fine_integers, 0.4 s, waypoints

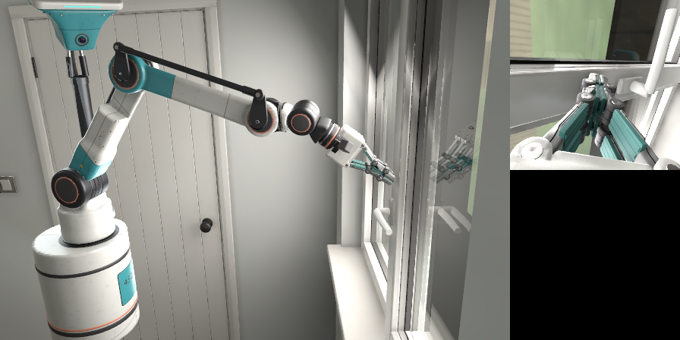R 930 -177 1518, 80 -6 -59, -59 9 -81, 0. Camera 696 -1189 1849, -9 95 -29, 100 8 -5
92968,-17737,151768,-15539,17629,-8531,0

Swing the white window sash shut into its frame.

94294,-17614,151743,-15528,17619,-8542,0
